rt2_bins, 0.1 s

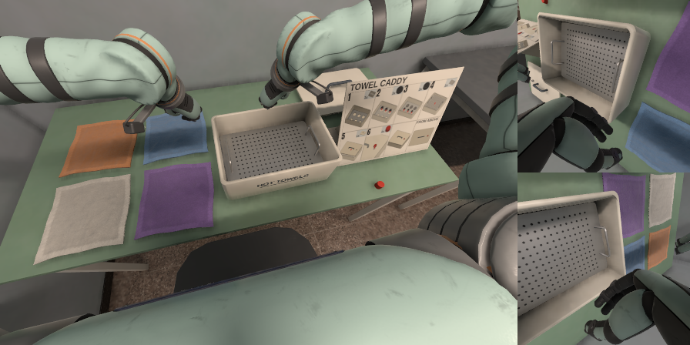R 473 -162 1070, 60 -47 -65, 6 83 -55, 19, tips 13 23 105, 18 55 105, 3 55 105. L 469 98 1070, 59 49 -64, -7 82 57, 19, tips 13 -24 104, 18 -55 105, 3 -55 105. Base. Camera 98 -15 1403, 45 -12 -88, -22 -97 2

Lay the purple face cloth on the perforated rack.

0 128 128 128 128 128 128 195 128 128 128 128 128 128 128 128 128 128 128 128 128 128 128 195 128 128 128 128 128 128 128 128 128 128 151 128
